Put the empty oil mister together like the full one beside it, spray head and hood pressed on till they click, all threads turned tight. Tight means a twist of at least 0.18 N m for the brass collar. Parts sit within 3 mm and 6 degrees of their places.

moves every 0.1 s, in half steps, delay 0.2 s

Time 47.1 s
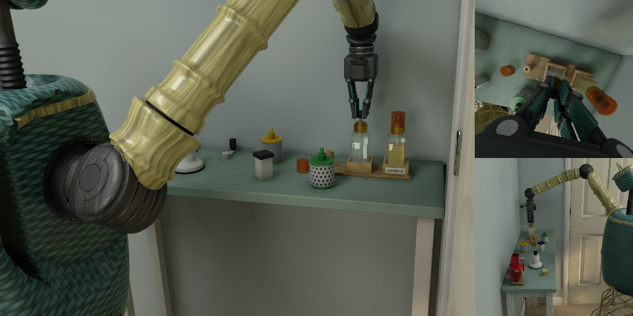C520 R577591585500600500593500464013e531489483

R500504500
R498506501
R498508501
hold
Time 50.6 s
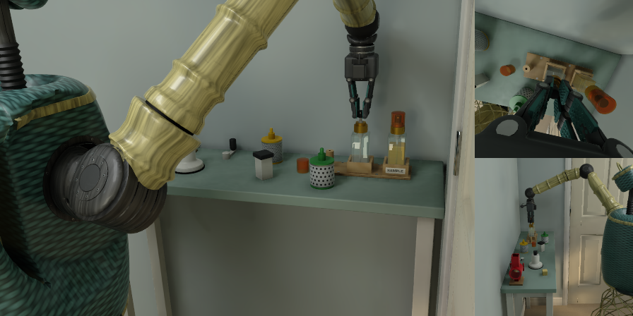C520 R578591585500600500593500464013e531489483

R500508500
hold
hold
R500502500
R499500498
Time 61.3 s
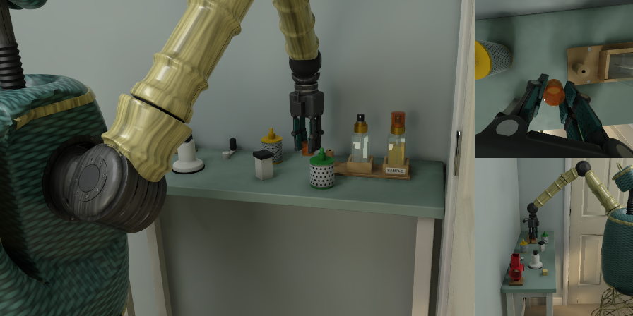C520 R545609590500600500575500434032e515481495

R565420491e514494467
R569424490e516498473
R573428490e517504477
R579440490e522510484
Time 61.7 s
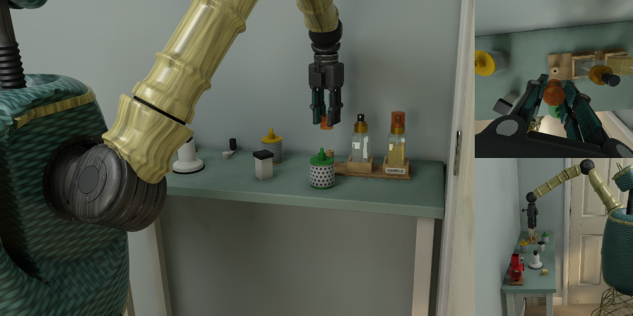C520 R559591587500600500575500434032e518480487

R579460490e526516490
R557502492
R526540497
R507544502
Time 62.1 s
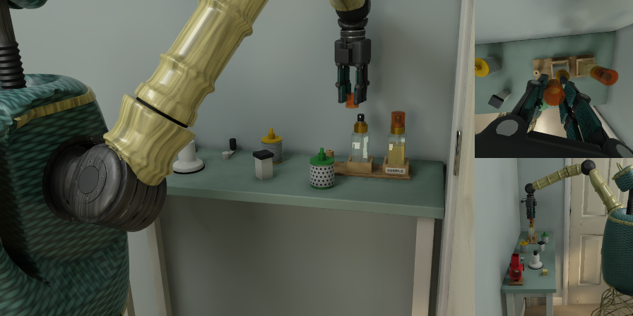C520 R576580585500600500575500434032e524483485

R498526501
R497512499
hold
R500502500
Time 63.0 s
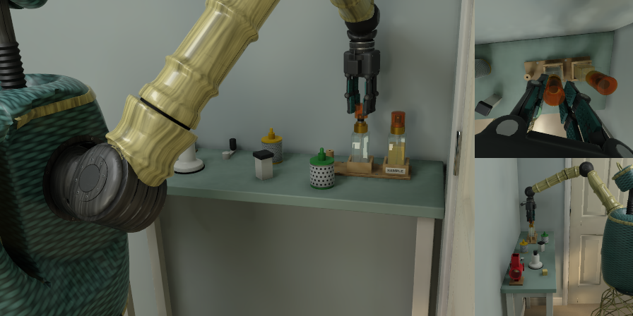C520 R578588585500600500575500434032e525485487

hold
R498502501501500496500
R496506499501500491500
R492508501500500487500
R492506501499500485500
R492506501501500485500
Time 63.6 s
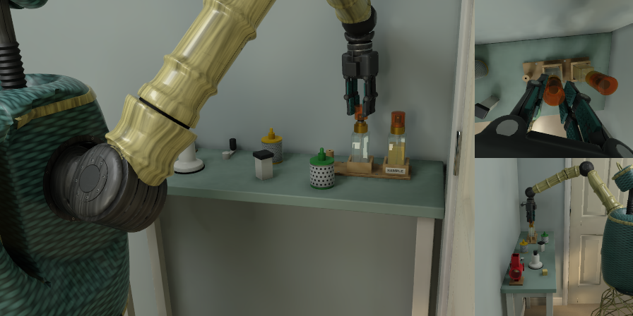C520 R577590585506600500575495434032e522483488

R496508499501500485500
R496508499501500485500
R498508501500500489500
hold
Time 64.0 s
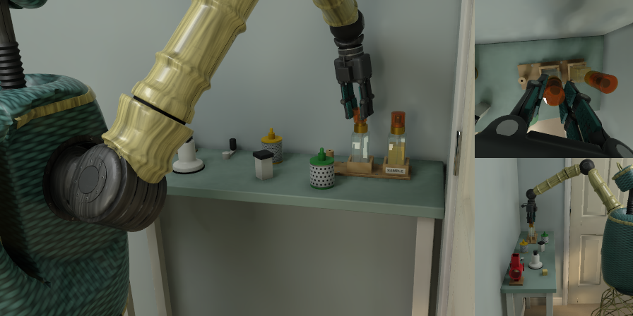C520 R576592585517599500574487434032e515479491

R504502499499500503500
R506502500500500506500
R507502502501500515500
R504502501500500523500
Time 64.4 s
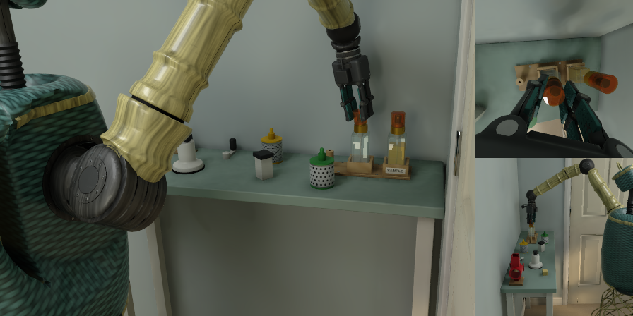C520 R577592585517599500574487434032e516480491

R504504501500500523500
R504504501500500517500
R498506501500500511500
R498508501e513510495
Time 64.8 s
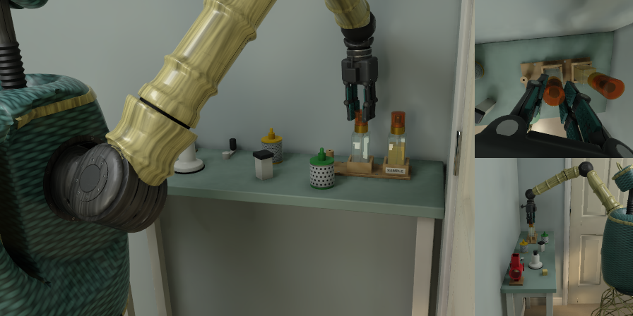C520 R578593585501600500575499434032e525486488

R498512501e508506497
R500518500
R500522500
R500528500
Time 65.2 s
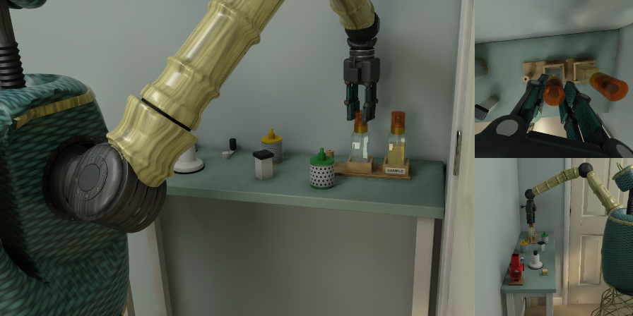C520 R578593585500600500575500434032e527487488

R500532500
R500536500
R500540500
R500546500
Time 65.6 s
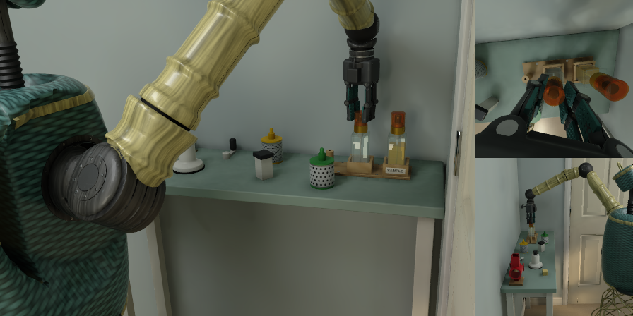C520 R578594585500600500575500434032e527487488

R503504503500500500500
R501504502
hold
hold
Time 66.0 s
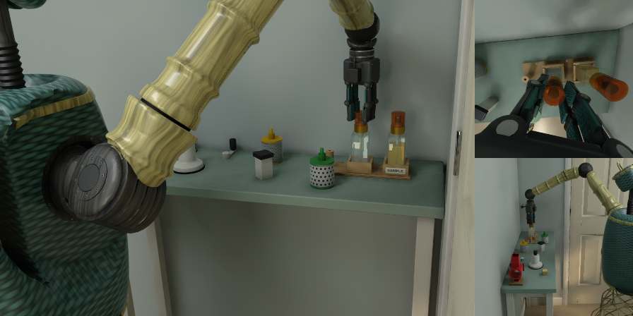C520 R578594585500600500575500434032e526487488

hold
hold
hold
R500500500
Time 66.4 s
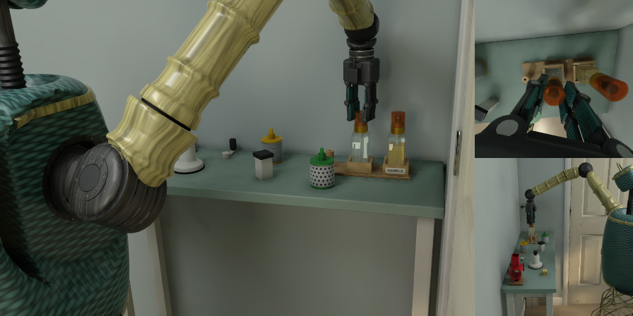C520 R578594585500600500575500434032e526486488

hold
hold
R498500501
R498500501500500500516
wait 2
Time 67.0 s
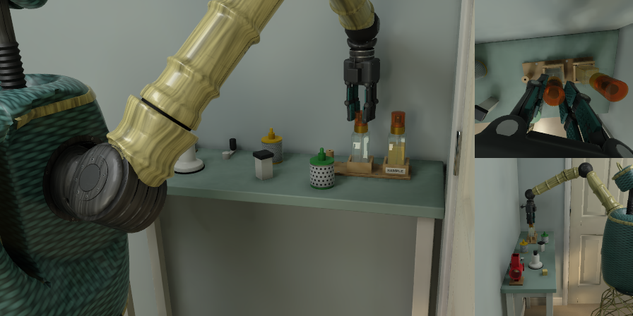C520 R578594585500600500575500434033e526486488

hold
hold
hold
R499476496500500500518
R496450489
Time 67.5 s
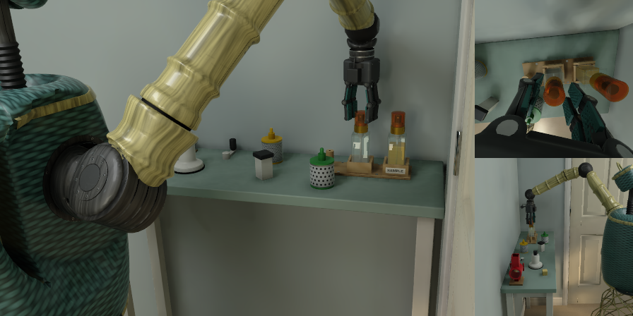C520 R578594585500600500575500434048e526486488

R486432467
R478430444
R478438440
R482454451
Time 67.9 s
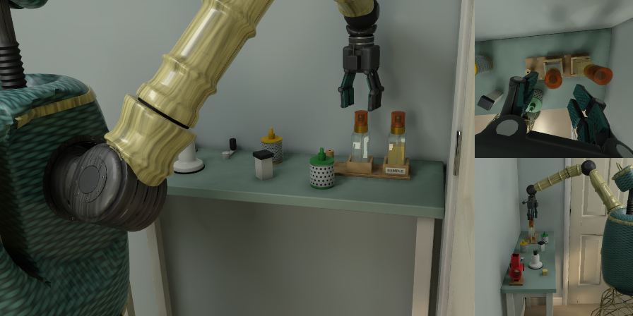C520 R575581578500600500575500434066e522479479

R488472468e493486462
R491484482
R497492491
R499496496
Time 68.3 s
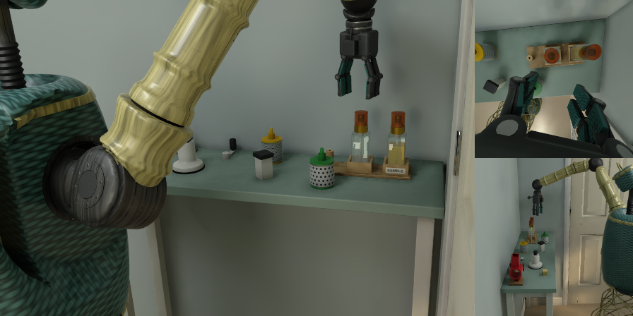C520 R572573570500600501575500434066e519475470

hold
hold
hold
hold
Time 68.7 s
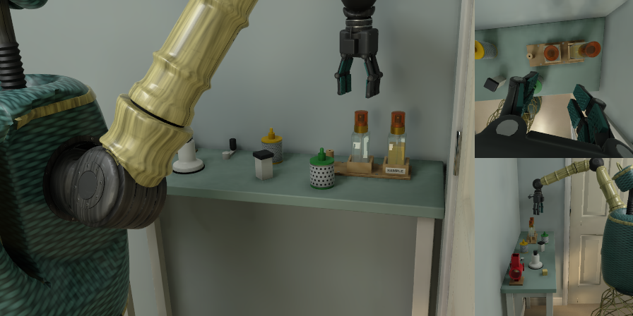C520 R572573570500600500575500434066e519475469

hold
hold
hold
hold
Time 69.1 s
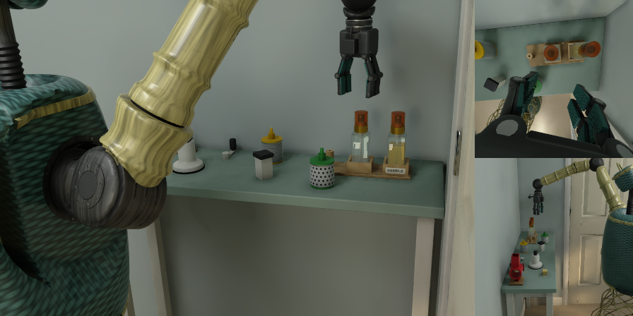C520 R572573570500600500575500434066e519475469

hold
hold
hold
hold
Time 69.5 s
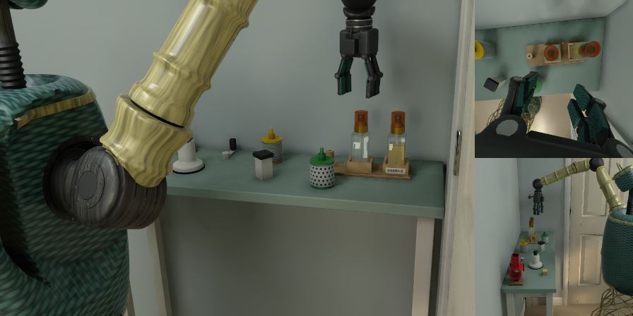C520 R572573570500600500575500434066e519475469

done
